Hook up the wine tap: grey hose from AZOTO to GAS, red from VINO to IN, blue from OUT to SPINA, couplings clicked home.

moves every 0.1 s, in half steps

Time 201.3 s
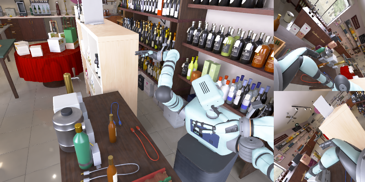C530 R507585503407501464465511593081t513490603i518589604m503590605e539615434 L565600370451504587578458546081t513510603i518411604m503411605e647644318

R501498503 L501498503
R503496503 L503494503
R504488506e501494498 L504484506e505486504
R506476507e504484500 L504474506499500502500e512474508
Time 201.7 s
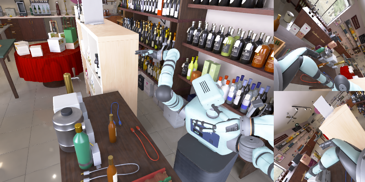C530 R507583503407501464465511593081t513490603i518589604m503590605e539614435 L565598371451504587579458545081t513510603i518411604m503411605e648642318

R507468508499500502500e504478500 L506466507e516464509
R506462507e505476498 L506460505e515458511
R503454503e507472499 L503452503e510452511
R501448503e509468500 L501448503e506450511
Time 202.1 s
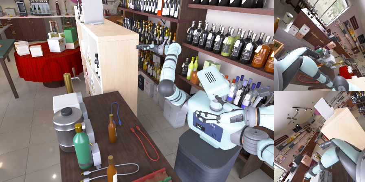C530 R508574504407500464465511593081t513490603i518589604m503590605e541607435 L566588371451504587579459546081t513510603i518411604m503411605e651632321

R501446503e510466502 L501446503e508446512
R501454503e508470502 L501452503e508452512
R501462503e507476499 L501460503e507460510
R499464502e505478498 L499466502e506464507
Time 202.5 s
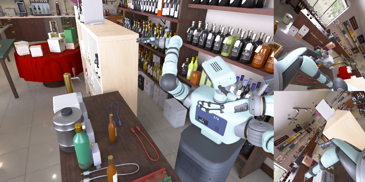C530 R508564504407501464465511593081t513490603i518589604m503590605e544599436 L566578372452504587579459545081t513510603i518411604m503411605e653621323

R499462502e504476500 L499462502e505462509
R501462503e506474501 L501460503e505460509
R503464503e507474499 L500462504e506462507
R501456503e508470502 L501456503e505456509
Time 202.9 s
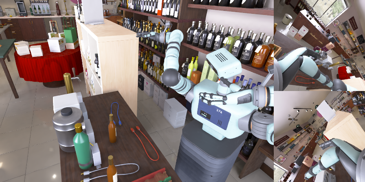C530 R508555504407500464465511593081t513490603i518589604m503590605e546592437 L566570372452503587579459545081t513510603i518411604m503411605e655612325

R499456502e506472501 L499456502e505456509
R499458502e506472501 L499458502e503458508
R499458502e506470501 L499458502e503458508
R499456502e506470501 L499456502e505456509
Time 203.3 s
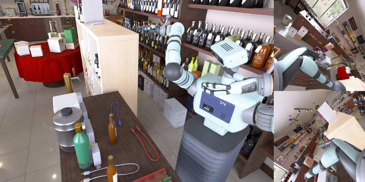C530 R508546504407501464465511593081t513490603i518589604m503590605e547585437 L566560371452504587579459545081t513510603i518411604m503411605e656602327

R499458502e506470501 L499456502e503456508
R499458502e506470501 L499458502e503458508
R501456503e505468503 L499456502e501458507
R499458502e505470503 L501458503e501458507
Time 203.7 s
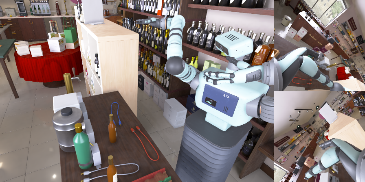C530 R508536503407501464465511593081t513490603i518589604m503590605e549577438 L566551371452504587579459545081t513510603i518411604m503411605e657592329

R499462502e506472501 L499462502e502462505
R499462502e504472502 L499462502e500462504
R499458502e504468502 L499458502e500460504
R499456502e505466503 L499456502e500456504
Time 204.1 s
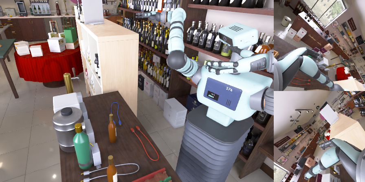C530 R507528503407501464465511593081t513490603i518589604m503590605e550570439 L565542371452504587579459545081t513510603i518411604m503411605e658583330

R501458503e504466500 L499458502e502458505
R501466503e503470499 L501464503e503462503
R499474502e501478498 L501474503e504470502
R499484502e501486498 L499484502e501482503
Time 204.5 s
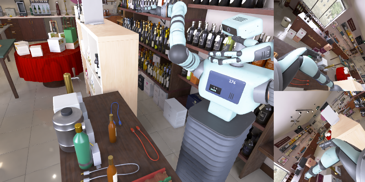C530 R507521503407501464465511593081t513490603i518589604m503590605e551563438 L565536371451504587579459546081t513510603i518411604m503411605e659575331

R499492502501500498500e500496500 L500492500501500498500
R499496502
hold
hold
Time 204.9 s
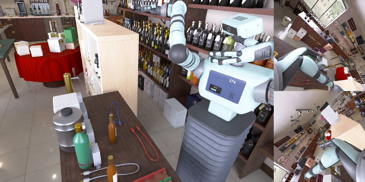C530 R506521502407502464465510593081t513490603i518589604m503590605e551563438 L565536370452504587578458545081t513510603i518411604m503411605e659574331

L502494505
hold
R504492506499502502500
R511484514497504507500e486504507
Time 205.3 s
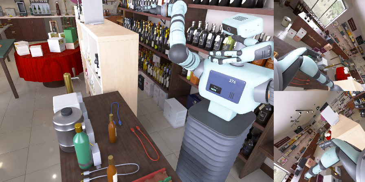C530 R507520503406500465465510593081t513490603i518589604m503590605e551563439 L565536370451504587579458545081t513510603i518411604m503411605e659574331

R523472526494510517500e469508519
R539456535494516528500e457510531
R557442535497518536500e441514546
R574430525502522543500e430520560
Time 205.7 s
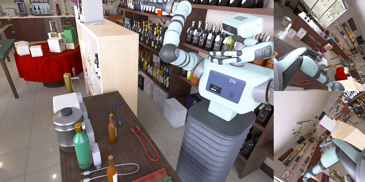C530 R517509510405478477475507597081t513490603i518589604m503590605e542564445 L565536370451504587578458545081t513510603i518411604m503411605e659574331

R585424502510522549500e424528573
R589428464522520552500e425536586
R582438419537516548500e423546601
R559462373552512540500e428550617
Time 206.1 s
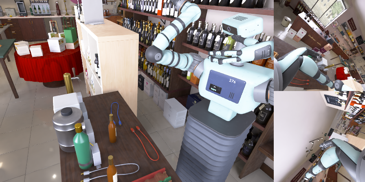C530 R536494497416449483492479598081t513490603i518589604m503590605e525571464 L565536371451504587578458545081t513510603i518411604m503411605e659574331

R523498336564508528500e442548630
R477546315575506510500e454550637
R426602303585500487500e474544627
R384658292597492457500e486544588
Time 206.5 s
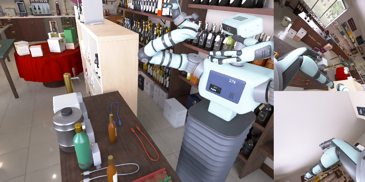C530 R526510454415468459493428569081t513490603i518589604m503590605e516581492 L565536371451504587578458545081t513510603i518411604m503411605e659574331

R371710306602488437500e492544551
R387746349598492426500e494544537
R410764403590498425500e497538534
R435758455579502429500e501532531
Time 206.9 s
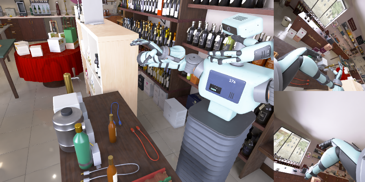C530 R502568425420545460448416510081t513490603i518589604m503590605e515591501 L565535370451504587578458545081t513510603i518411604m503411605e659574331

R460734497570506435500e502526529
R478700523559510444500e502524521
R493656534546510453500e502520514
R501612531534508465500e501514512
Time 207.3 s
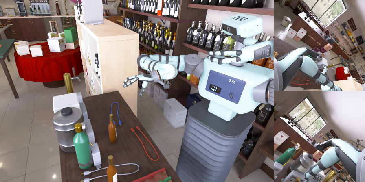C530 R498611431444582491419443486081t513490603i518589604m503590605e515597507 L565535371451504587578458545081t513510603i518411604m503411605e659574331

R508566517523502478500e500508504
R509528504512498488500
hold
hold
